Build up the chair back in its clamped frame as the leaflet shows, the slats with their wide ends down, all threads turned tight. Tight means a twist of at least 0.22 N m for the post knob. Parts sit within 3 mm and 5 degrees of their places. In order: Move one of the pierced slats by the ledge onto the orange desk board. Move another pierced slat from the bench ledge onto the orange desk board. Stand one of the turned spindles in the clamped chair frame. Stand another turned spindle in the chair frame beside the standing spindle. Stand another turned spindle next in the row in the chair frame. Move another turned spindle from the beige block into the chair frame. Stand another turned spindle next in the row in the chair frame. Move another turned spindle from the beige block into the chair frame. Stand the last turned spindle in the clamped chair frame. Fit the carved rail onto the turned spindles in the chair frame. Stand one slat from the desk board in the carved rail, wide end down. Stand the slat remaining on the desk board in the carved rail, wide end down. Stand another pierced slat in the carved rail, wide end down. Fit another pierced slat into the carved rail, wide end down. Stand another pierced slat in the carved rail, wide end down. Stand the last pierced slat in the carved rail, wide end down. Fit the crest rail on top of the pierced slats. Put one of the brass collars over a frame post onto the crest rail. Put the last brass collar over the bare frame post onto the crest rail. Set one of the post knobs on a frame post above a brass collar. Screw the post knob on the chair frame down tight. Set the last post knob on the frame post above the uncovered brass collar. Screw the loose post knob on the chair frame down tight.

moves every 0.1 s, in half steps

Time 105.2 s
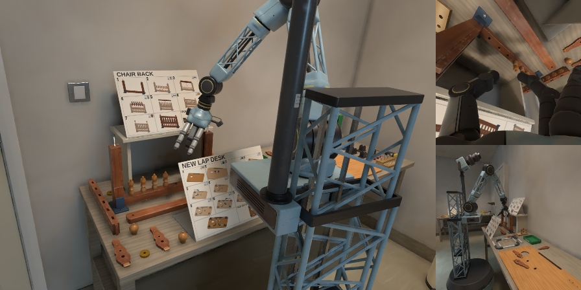C520 R475618561474596504479498402037t500469675i530625657m500529678r470624657e564465532

R598460518503496486500e549464437
R600476528503496486500e544476456
R598492540502496488500
R588512556501498492500
R579526569500500494500
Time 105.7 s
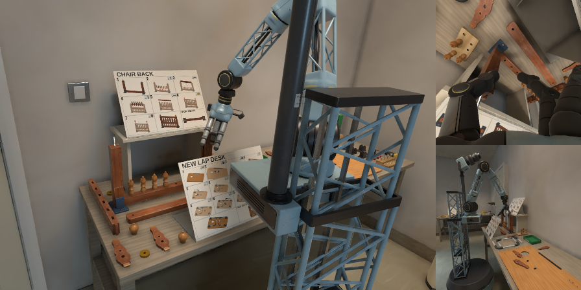C520 R500615572482598505482502402037t500469675i530625657m500529678r470624657e576460523

R567538580499500497500
R557546583499502502500
R548552585501502504500
R541556585498502506500
R532558588498504506500
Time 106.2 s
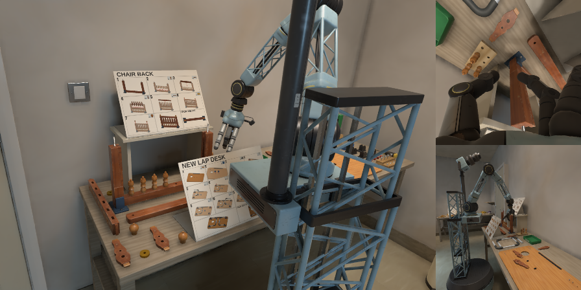C520 R514629595479598503481499402037t500469675i530625657m500529678r470624657e587471542

R525558590500504506500
R512558590500502506500
R500560587500502506500
R488558581
R479550569499502502500
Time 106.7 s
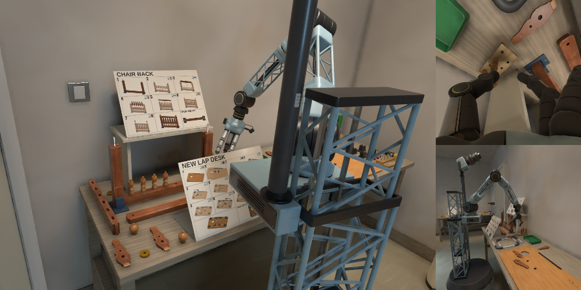C520 R515645617475597501479496402037t500469675i530625657m500529678r470624657e593490563

R473540556499502502500
R472534547501502503500
R472526537
R474518525
R485508512
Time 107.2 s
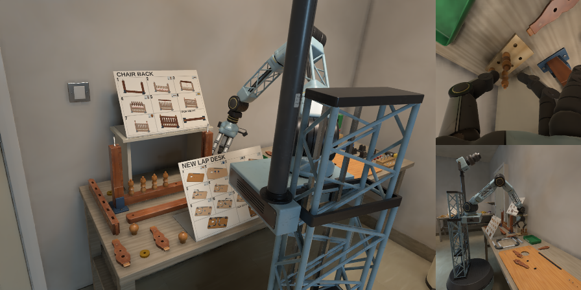C520 R508653628474597501479495402037t500469675i530625657m500529678r470624657e589502574

R497502503
hold
R500500500499500502500
hold
hold
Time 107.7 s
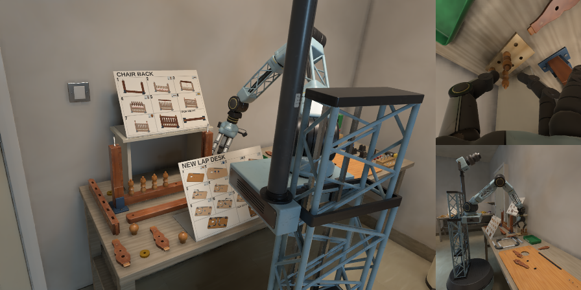C520 R508653628473596501479495402037t500469675i530625657m500529678r470624657e589502574

R500512500
R500528500
R499538502500502500500
R499536502
R500530500
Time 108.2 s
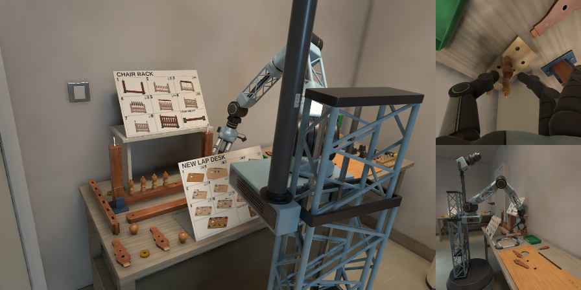C520 R508661628473596501478495403037t500469675i530625657m500529678r470624657e588507577

R500524500
R500514500
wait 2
Rt500501500m500499500
Rt500504500m500496500
Rt500508500m500492500
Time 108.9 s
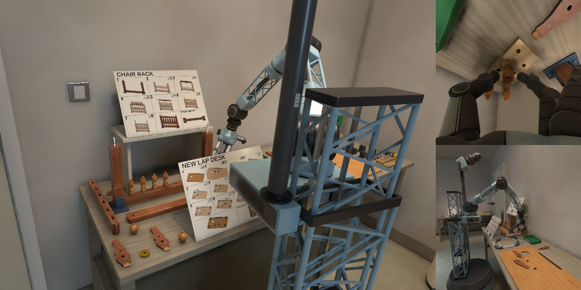C520 R508663628473596501478495403035t500470675i530625657m500528678r470624657e587509579

Rt500510501m500490501
Rt500501500m500497500
Rt500505498i500497502m500492497r500495504
Rt500509496i500493506m500486494r500493506
Rt500511496i500492506m500484494r500492506
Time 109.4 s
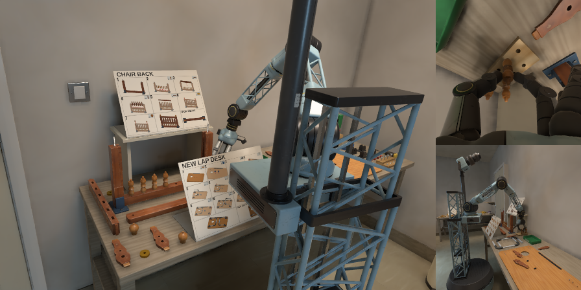C520 R508663628473596501478495403020t500476675i530621660m500520677r470621660e587509579

R500496500i500492506r500492506
R501478498i500492506r500492506
R505460493t500510497i500492505r500492505
R515446478i500492505r500492505
R525442460i500492505r500492505e516442455
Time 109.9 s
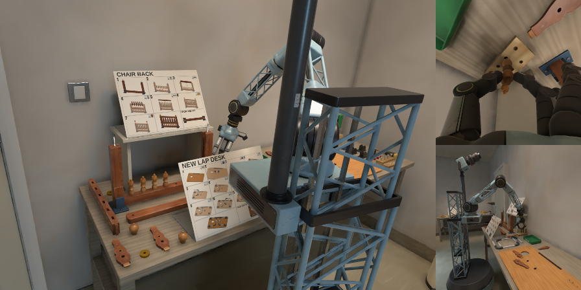C520 R510656626473596502478495403018t500477675i530609669m500519677r470609669e589503575

R532440441i500492505r500492505e519432443
R531440426i500492505r500492505e523432438
R518446415i500492504r500491504e514434437
R504454408499500497500e502438437
R493462402499502497500e488442438
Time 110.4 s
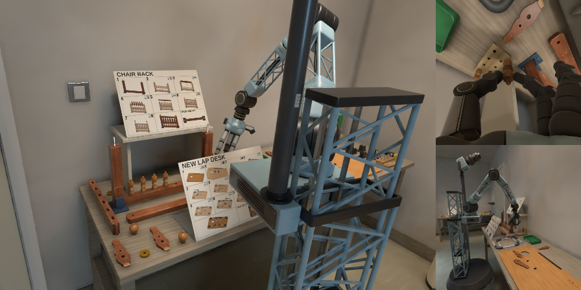C520 R516641606474596502477496403018t500477675i530598675m500519677r470596675e592484557

R488466400498502499500i500497501r500498501e481446440
R481470400498502499500
R476474402498502499500
R467480403498502499500
R458486406498504499500
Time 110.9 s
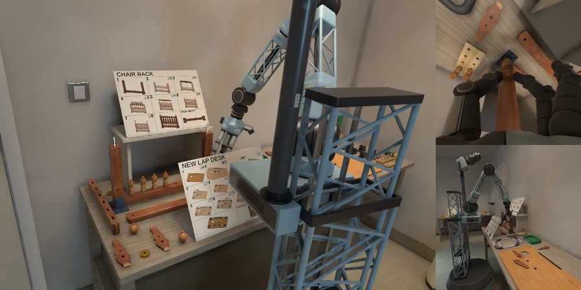C520 R510632579474597503475496403018t500477675i530595676m500519677r470594676e584470541

R447494412498504499500e452480468
R437502422497504501500e452492487
R432512441497506501500e444504503
R429522455e438512513
R427526467500504500500e434518518
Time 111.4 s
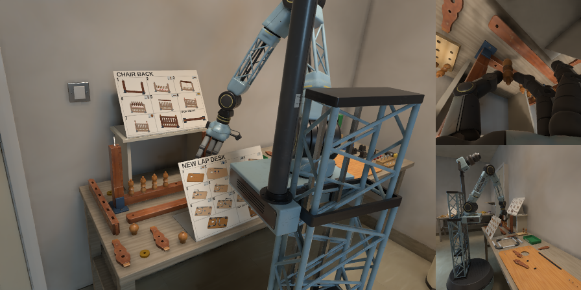C520 R492634560474597503470495405018t500477675i530595676m500519677r470594676e568468537

R429528478500506500500e430522522
R426530486e428526523
R419536490499504502500e425534526
R414540492499506502500e423540530
R416536497e422538521
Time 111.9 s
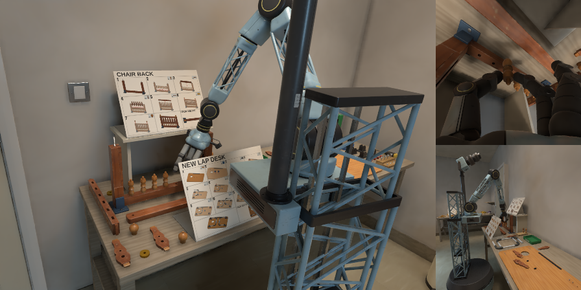C520 R471644556474597504466494406018t500477675i530595676m500519677r470594676e548476544

R424530504e428534510
R440522519
R458514534502496501500
R475512533502494501500
R489512526502496501500
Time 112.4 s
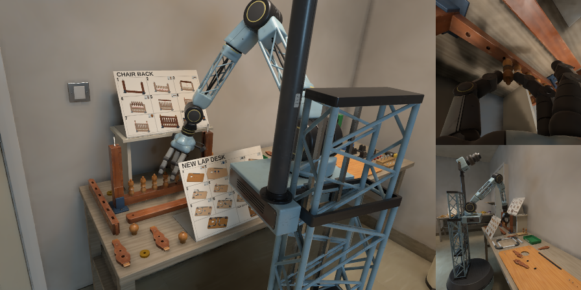C520 R456650561475597504467495406018t500477675i530595676m500519677r470594676e538485551

R493508514
hold
hold
hold
R502500501
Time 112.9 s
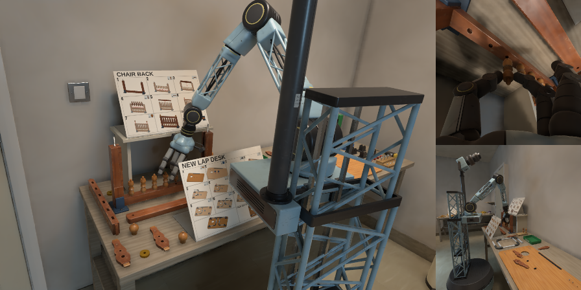C520 R455651563474597504468496405018t500477675i530595676m500519677r470594676e537487552

R502504501
R503506499
R501506498
R501506498
R502508501
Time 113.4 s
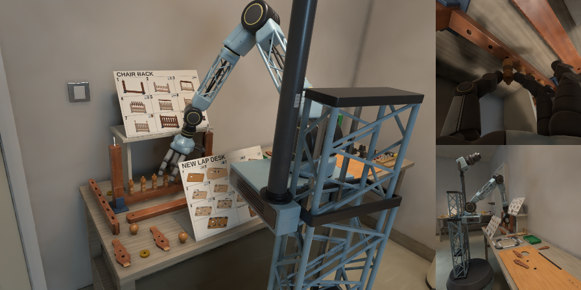C520 R456653563474597504468496405018t500477675i530595676m500519677r470594676e536487552

R502510501
R500512500
R498512499
R500510500
R502510501
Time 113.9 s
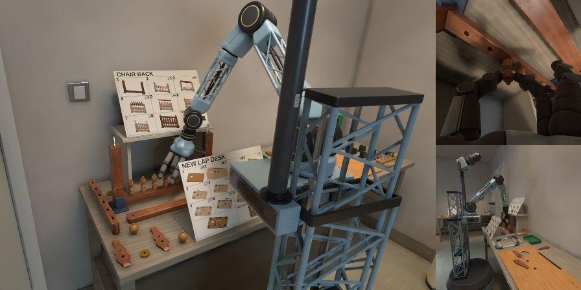C520 R456656563474597504468495405018t500477675i530595676m500519677r470594676e533489552

R500510500
R498508499
R500504500
R500500500
R500500500
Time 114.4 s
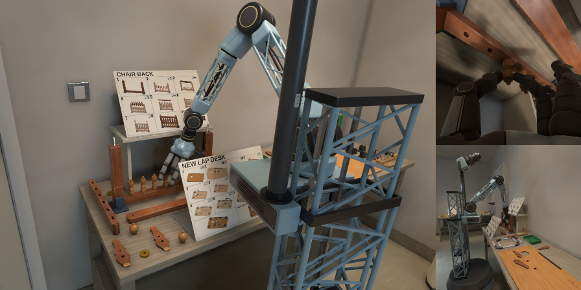C520 R456657563474597504468496405018t500477675i530595676m500519677r470594676e532489552

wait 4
Rt500505499m500493498
Rt500501500m500499500
Rt500499500m500501500
R500500500500498500500
Rt500499500m500501500
R500498500500500500500t500499500
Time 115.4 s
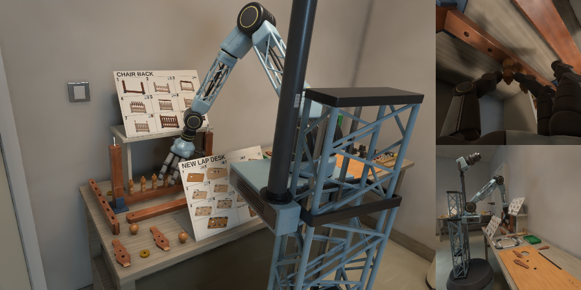C520 R456657563474597504469496405022t500476675i530595676m500521677r470594676e532489552

R501478498t500495500i500502499m500505500r500502499
R503456499t500493500i500515492m500507500r500515492
R517436500500498500500i500517491r500520489
R530428500500496500500i500517490m500504501r500517490
R539430499500492500500i500515489r500514490e583464490
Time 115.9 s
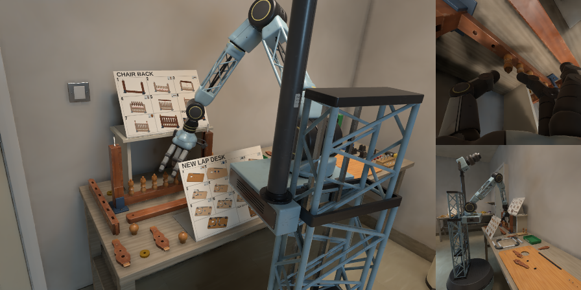C520 R459644563474597504469496405035t500469675i530610668m500528677r470612667e544482550

R543436499499490502500i500513490r500512491e584468490
R546440497499490502500i500510492
R545440499500490500500t500500501r500506495
R544442497498490499500i500503498
R541442498498490499500
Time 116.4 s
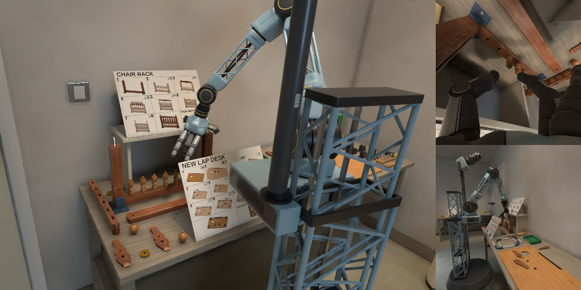C520 R471627562473596502478496402037t500469676i530624657m500529678r470624658e567474546

R541444498497490501500
R541444498499490502500
R540446500500490500500
R539448497500490500500
R537448498497490501500
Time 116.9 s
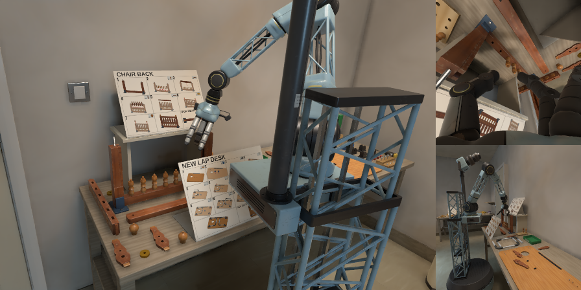C520 R482612562472596500488496401037t500469676i530625657m500529678r470624657e586469539

R539448499497490501500
R540448502499490502500
R539450504500490500500
R540450506500490500500
R544448518499486502500
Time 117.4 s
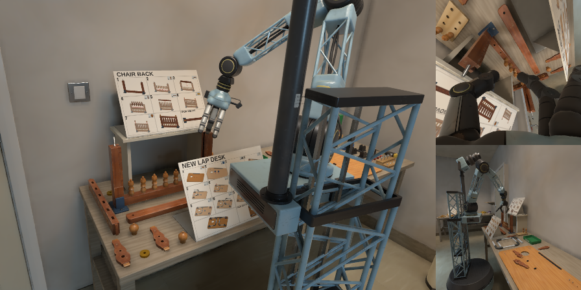C520 R492597562471596498497497400037t500469676i530625657m500529678r470624657e604468531

R557442538499480502500
R558454564497476503500
R545482587497476503500
R527512601499478502500
R509532603500480500500
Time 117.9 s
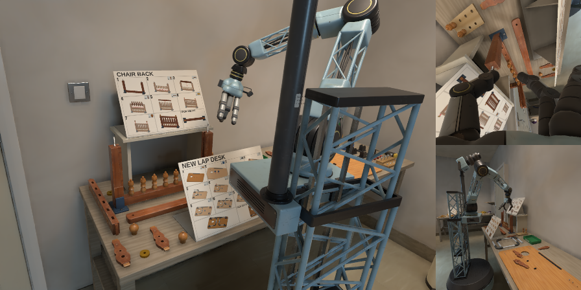C520 R505590580470595491518496402037t500469676i530625657m500529678r470624657e624481541

R499546602500484500500
R495554600499486502500
R494556598499488502500
R493558595500488500500
R489562594502486501500
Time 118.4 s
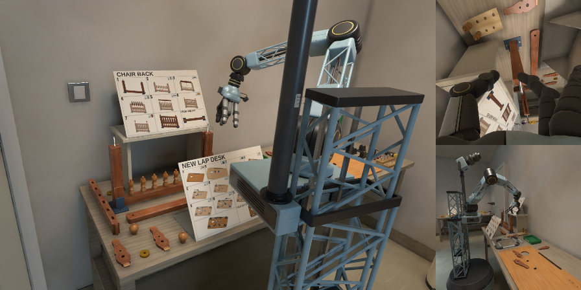C520 R504603606471594485532494405037t500469676i530625657m500529678r470624657e622501564

R486568591502488501500
R486576584502488501500
R481582576501488503500
R477588564501490503500
R472594554502492501500
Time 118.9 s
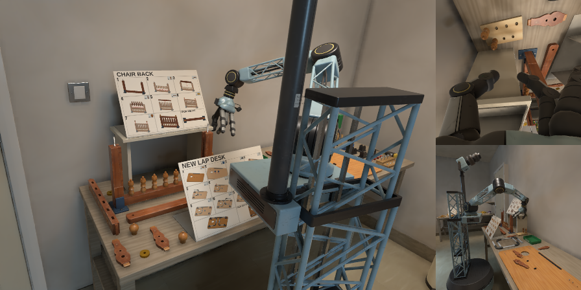C520 R500624627472594480543494410037t500469676i530625657m500529678r470624657e614522581

R470596540502492501500
R471592528502494501500e467570537
R473582516502496501500
R476570508502496501500
R478558503
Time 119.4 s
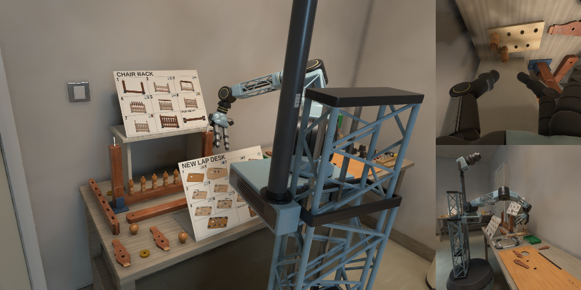C520 R493646633472594478549495413037t500469676i530625657m500529678r470624657e605540590

R483546500
R489530500502500501500
R494514498
hold
hold
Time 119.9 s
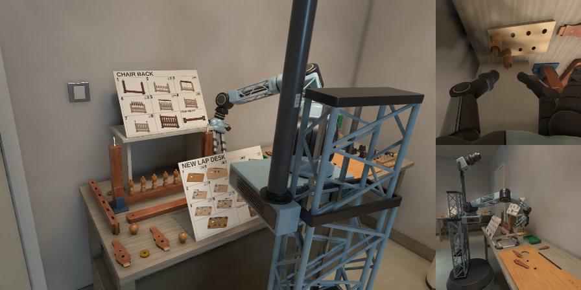C520 R490653633472594479549495413037t500469676i530625657m500529678r470624657e602543592

hold
R500514500
R500530500
R500538500
R500536500
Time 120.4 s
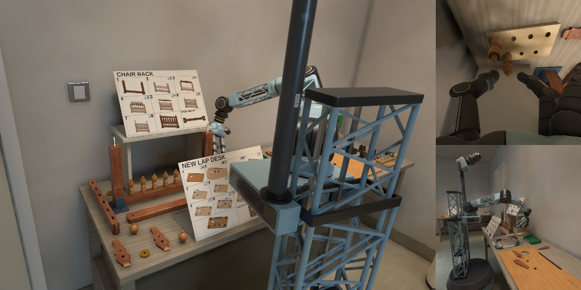C520 R490659633472594479550495413037t500469676i530625657m500529678r470624657e602546593

R501530498
R501526498501500498500
R502514501
hold
hold
hold
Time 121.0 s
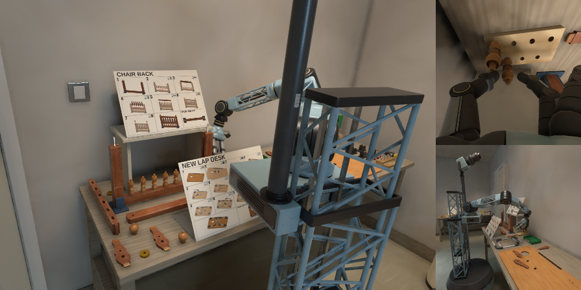C520 R490664633473594479550495413037t500469676i530625657m500529678r470624657e601549593

Rt500503500m500498500
Rt500506500m500494500
Rt500509500m500491500
Rt500506500m500495500
Rt500506500m500495500
Rt500502499m500497499
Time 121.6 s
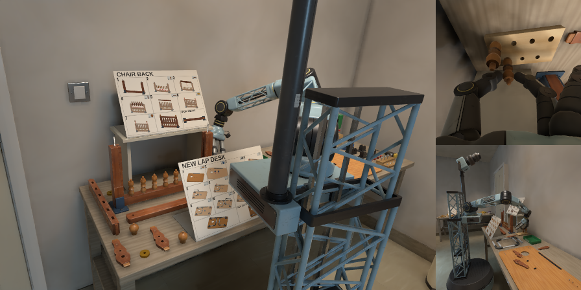C520 R490664633473594479550495413022t500476676i530625657m500522678r470624657e601549593

Rt500506498i500498502m500491497r500497503
Rt500509496i500494505m500484494r500493506
R501498498t500511496i500491508m500482493r500493506
R501480496t500512496i500492507r500492506
R505460491i500492506r500492506e515480493
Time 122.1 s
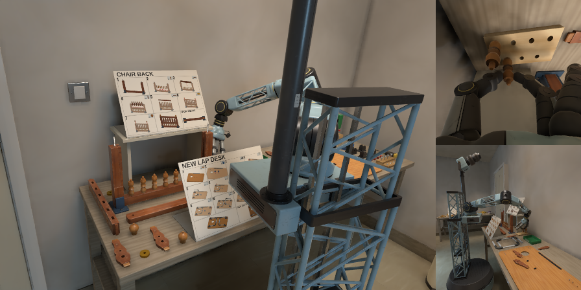C520 R490662633473594479550495413018t500478676i530617663m500520677r470617663e601548593

R517448476496504501500i500492506r500492506
R530446458492508499500i500494504r500492505
R537438445490510498500i500498501r500492505
R542432438489512496500r500492505
R544430437487512495500i500502499r500492505
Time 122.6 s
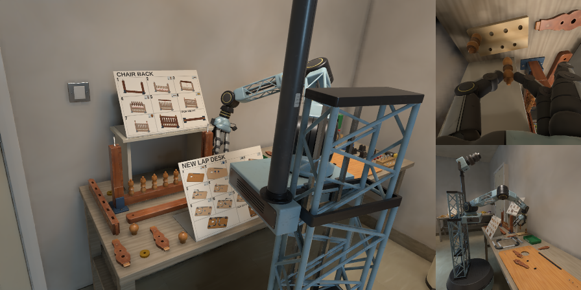C520 R498646622472593476542489410018t500478676i530604673m500520677r470606671e612534587

R545428435486510497500r500492504
R545430435486510497500
R545428435486512497500
R543428435485510495500r500496502
R543428435485510495500e545454453
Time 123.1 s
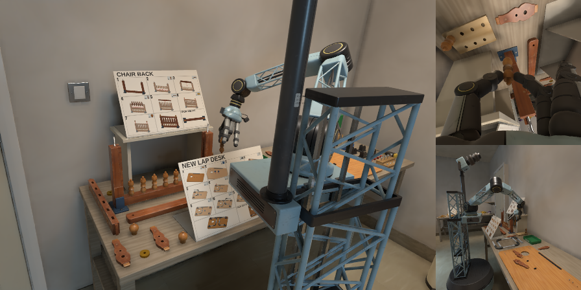C520 R510626604472591469531478408018t500478676i530607671m500520677r470597675e624518574

R540428436485512495500
R537428435485514495500
R521426431484520492500
R502424430483526489500
R474428437484536486500
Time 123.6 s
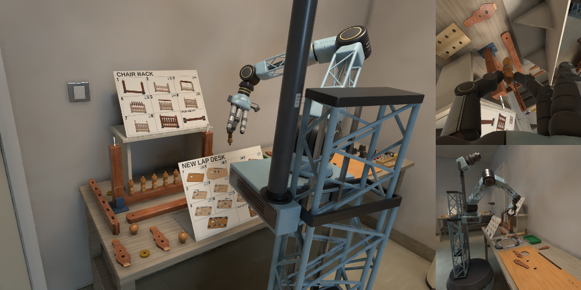C520 R517606586472588463513465407018t500478676i530607671m500520677r470594677e632502559

R445438446485542484500
R419454460485544484500
R405470474487544484500
R399482486490542486500
R395490491492540486500
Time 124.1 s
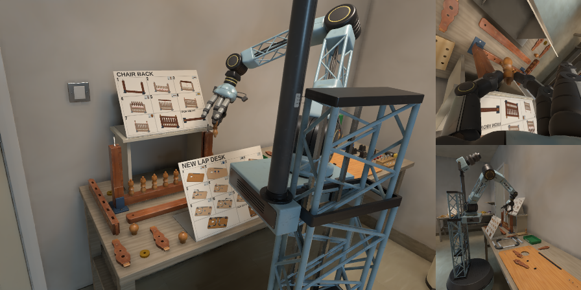C520 R496595577470589464469456416018t500478676i530607671m500520677r470594677e612485553

R394498493496540488500
R396506494500540489500
R403520492503536492500
R411534493506530494500e421494505
R428556493514522497500e428498504
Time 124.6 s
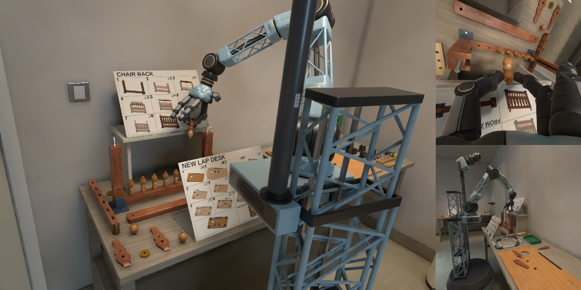C520 R469599575469591474439460432018t500478676i530607671m500520677r470594677e586480554

R447580489522514499500e426492492
R473594486528502504500e431488485
R498600489533492503500e437486481
R514594492529488502500e438488482
R515582493525486501500
